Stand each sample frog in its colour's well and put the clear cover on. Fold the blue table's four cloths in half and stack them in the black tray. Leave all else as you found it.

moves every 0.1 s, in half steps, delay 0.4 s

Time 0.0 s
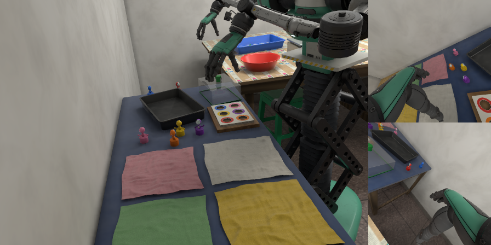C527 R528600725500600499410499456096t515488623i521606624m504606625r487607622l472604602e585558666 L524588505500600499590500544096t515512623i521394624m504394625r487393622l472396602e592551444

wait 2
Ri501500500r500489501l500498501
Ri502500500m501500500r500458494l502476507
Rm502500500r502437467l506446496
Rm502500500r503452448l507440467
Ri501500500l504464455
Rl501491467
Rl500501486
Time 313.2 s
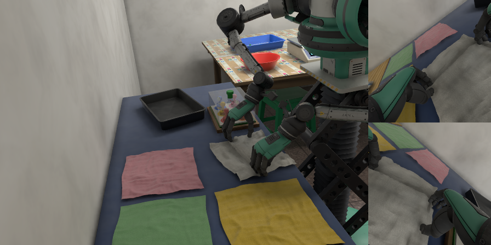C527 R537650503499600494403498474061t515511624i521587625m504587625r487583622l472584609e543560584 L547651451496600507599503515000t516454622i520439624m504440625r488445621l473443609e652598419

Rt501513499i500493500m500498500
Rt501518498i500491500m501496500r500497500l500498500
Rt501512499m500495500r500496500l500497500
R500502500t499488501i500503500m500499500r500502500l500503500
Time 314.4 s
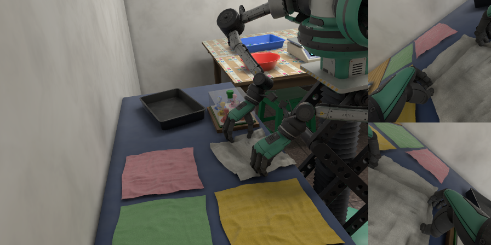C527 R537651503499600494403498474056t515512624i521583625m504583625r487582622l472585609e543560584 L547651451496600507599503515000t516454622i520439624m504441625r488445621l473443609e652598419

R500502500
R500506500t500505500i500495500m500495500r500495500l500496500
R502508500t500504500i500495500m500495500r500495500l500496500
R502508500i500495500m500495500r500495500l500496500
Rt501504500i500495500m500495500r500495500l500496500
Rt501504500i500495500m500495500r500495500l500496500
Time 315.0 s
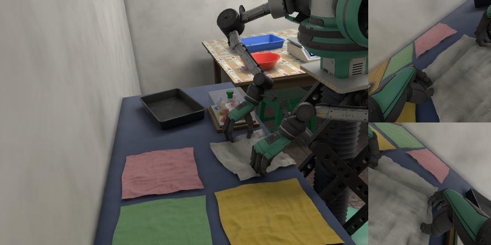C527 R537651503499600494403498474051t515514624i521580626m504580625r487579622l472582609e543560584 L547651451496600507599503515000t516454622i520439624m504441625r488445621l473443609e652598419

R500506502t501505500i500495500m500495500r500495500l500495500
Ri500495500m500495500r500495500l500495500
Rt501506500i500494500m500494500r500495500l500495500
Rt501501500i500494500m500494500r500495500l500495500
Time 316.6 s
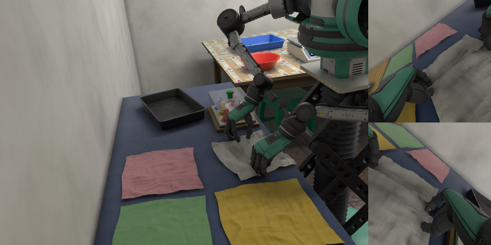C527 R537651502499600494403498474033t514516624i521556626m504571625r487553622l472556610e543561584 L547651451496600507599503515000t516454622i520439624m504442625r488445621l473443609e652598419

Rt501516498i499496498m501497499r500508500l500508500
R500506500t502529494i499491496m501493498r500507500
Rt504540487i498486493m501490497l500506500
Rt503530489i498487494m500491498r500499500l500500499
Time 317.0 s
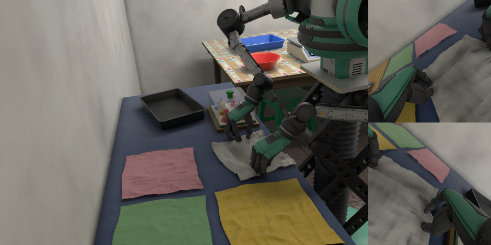C527 R537651502500600494403498474029t514516624i521549625m504571625r487547622l472549610e543561584 L547651451496600507599503515000t516454622i520439624m504442625r488445621l473443609e652598419

R502502500t504522491i498486493m500492499r500497500l500496500
R502502500t505520492m500494499r500496500l500496500
Rt506521491i498485492m500494499r500495500l500495500
R500504500t506522491i498485492m500495500l501496500
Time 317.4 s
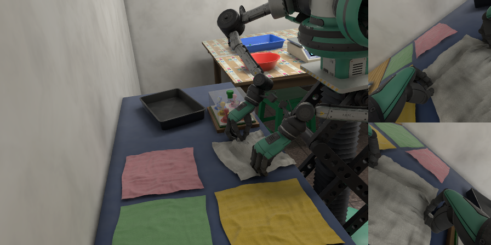C527 R537651502499600494403498474003t515536621i521544623m504565623r487554622l472557610e543561584 L547651451496600507599503515000t516454622i520439624m504442625r488445621l473443609e652598419

R502506500m500496500
Rt507522490m500496499r501497499
hold
Rt507521490m500495498
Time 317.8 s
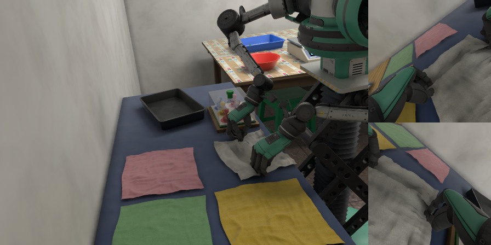C527 R537652502499600494403498474000t512541620i520545624m504556622r487551622l472552609e543561584 L547651451496600507599503515000t516454622i520439624m504442625r488445621l473443609e652598419

hold
hold
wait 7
R504500501t507517492i498487493 L500496500
R504496501t506512495i498490495m500497499 L500492500
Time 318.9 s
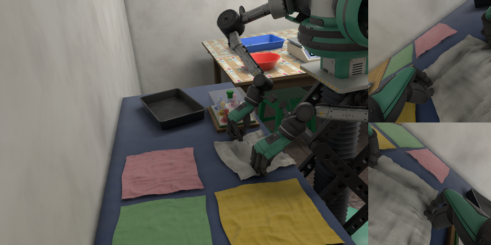C527 R536652502499600495403497474000t511544620i521544623m504556623r487549622l473549610e543561584 L547651451496600507599503515000t516454622i520439624m504442625r488445621l473443609e652598419

R502490500t506508497i499493496m500498500 L500486500
R500482500t505506498i499494497m501499500 L500480500
R498476500t505504499i498496498 L500476500
R498474500t504503500 L500476500
R498476502t504502500i498496498m499500500 L500478500
R500480500t505502500 L500478500
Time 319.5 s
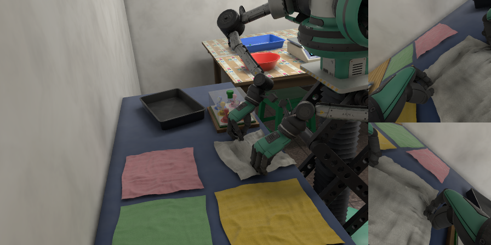C527 R537651502499600494403498474000t511544620i522543623m504556624r488547622l473549610e543561584 L547650451496600507599503515000t516454622i520439624m504443625r488445621l473443609e652598419

R502488500t505501500
Rm501500500
R500498500i500496498
Rt505501500
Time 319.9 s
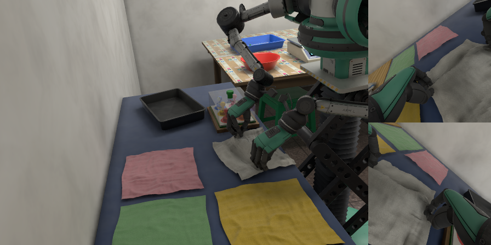C527 R537646503499600494403498474000t511543621i521545624m504556624r488547622l473549610e543559586 L547645451496600507599503515000t516454622i520439624m504443625r488445621l473443609e652598418

Ri499496499
hold
R500498500 L500496500
R496492499 L498490500
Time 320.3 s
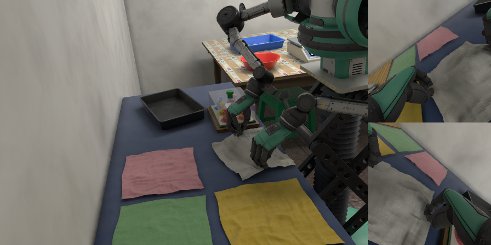C527 R537645503499600494403498474000t511542621i521545623m504556624r488547622l473549610e543558586 L547644451496600507599503515000t516454622i520439624m504443625r488445621l473443609e652598418

R494484499t505501500e496484499 L494482499
R490476498 L490476498
R486466498 L486468498
R484460499 L484460497
R480452499 L480452499
R476450498e498466510 L476450498
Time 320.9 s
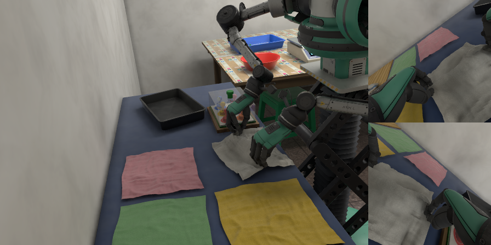C527 R536643502499600494403498474000t511542621i521545624m505556624r488547622l473549610e543557586 L547642451496600507599503515000t516454622i520439624m504443625r488445621l473443609e651598418

R470448499e498462510 L472450499
R467450500e500464510 L470452499
R467452500e502468513 L467452500
R465454500e502468511 L465452502
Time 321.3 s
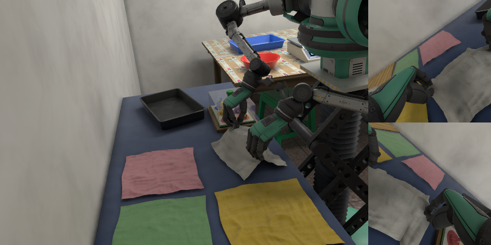C527 R533636502499600494403498474000t511542621i520545624m505556624r488547622l473549610e543552588 L544635451496600507599503515000t516454622i520439624m504443625r488445621l473443609e647599417

R465456502e504470513 L463454502500502500500
R463454502e504470511 L463456502
R465456500e504474511 L465456500
R465458500e504474511 L467458502
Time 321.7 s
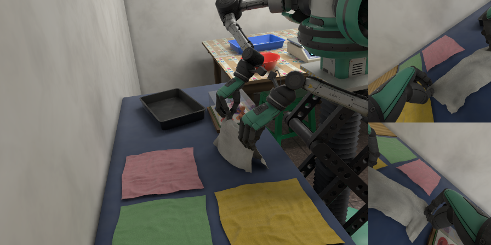C527 R527626502499600494403498474000t511542621i520545624m505556624r488547622l473549610e542545590 L538625450496600507599503516000t516454622i520439624m504443625r488445621l473443609e638603417

R469464501e503478505 L471462501
R473468501 L475470502
R482476501 L482478501
R488484500 L488484500
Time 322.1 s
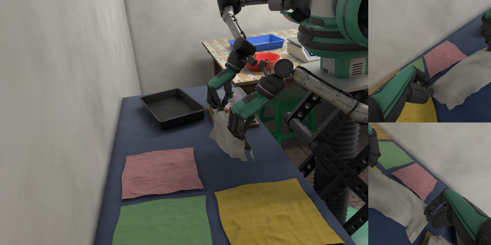C527 R520617502499600494403498474000t511542621i520545624m505556624r488547622l473549610e543539592 L530616451496600507599503515000t516454622i520439624m504443625r488445621l473443609e625605417

R494490501 L492488501
L496494499
hold
hold
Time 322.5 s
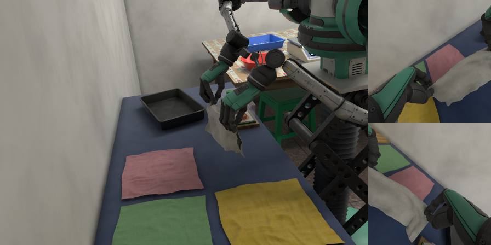C527 R515611503500600494403498474000t511542621i520545624m505556624r488547622l473549610e544535594 L525610451496600507599503515000t516454622i520439624m504443625r488445621l473443609e616606418

R500500500
hold
hold
hold
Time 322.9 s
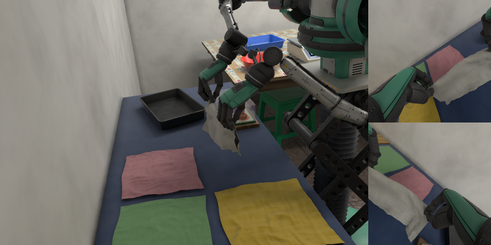C527 R514609503500600494403498474000t511542621i520545624m505556624r488547622l473549610e544534594 L524608451496600507599503515000t516454622i520439624m504443625r488445621l473443609e615606418

hold
hold
hold
hold
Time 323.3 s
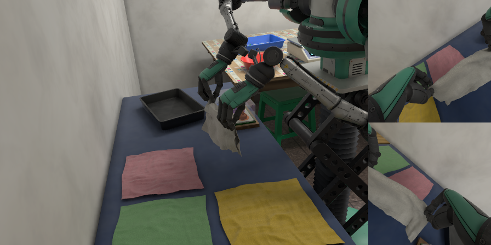C527 R514610503499600494403498474000t511542621i520545624m505556624r488547622l473549610e544535594 L524608451496600507599503515000t516454622i520439624m504443625r488445621l473443609e615606418

hold
hold
hold
hold
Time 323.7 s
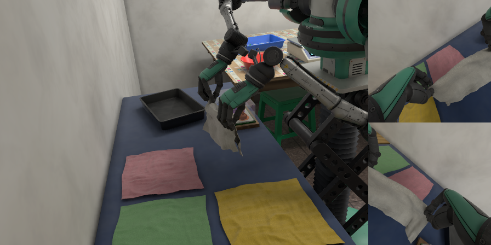C527 R514610503499600494403498474000t511542621i520545624m505556624r488547622l473549610e544535594 L524608451496600507599503515000t516454622i520439624m504443625r488445621l473443609e615606418

hold
R494498501 L496498501
R485498504500498500500 L489498504500498500500
R475494506 L481496507
R468494507500496500500 L474494508500496500500
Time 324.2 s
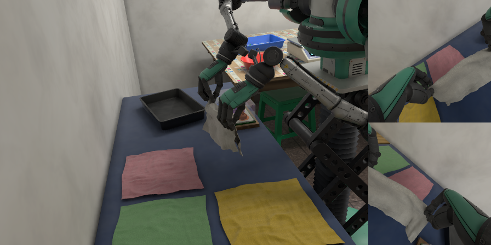C527 R514610503499600494403498474000t511542621i520545624m505556624r488547622l473549610e544535594 L524608451496600507599503515000t516454622i520439624m504443625r488445621l473443609e615606418

R458490509500496502500 L466490510500496500500
R447490511500494502500e504490503 L457488513500494500500
R437488513500492500500e503488505 L448488517500494500500
R428488516500492500500e503488505 L442488520500492502500
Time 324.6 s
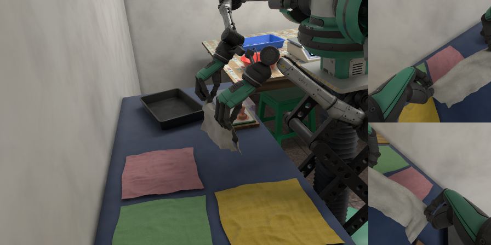C527 R511609503500600494404498473000t511542621i520545624m505556624r488547622l473549610e544534594 L522608452496600507599503516000t516454622i520439624m504443625r488445621l473443609e612606419

R425490522500492500500e502494502 L439490524500492500500
R423486523500492502500 L437484526500492502500
R424492528500494500500 L438490530500494500500
R426490530500494500500 L438490532500494502500
